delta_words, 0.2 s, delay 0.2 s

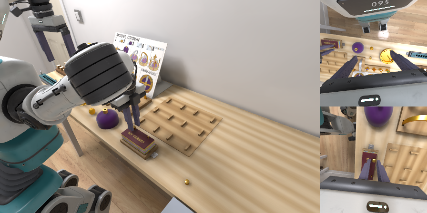R -134 504 550, 0 100 0, 66 0 76, 24. L -413 283 715, 0 100 0, -91 0 42, 128. Base. Camera 580, -3 60 80, 100 6 0

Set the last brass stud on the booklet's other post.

R right 51 up 6 near 57 tipaway 0 open 6 L right 0 B500500500
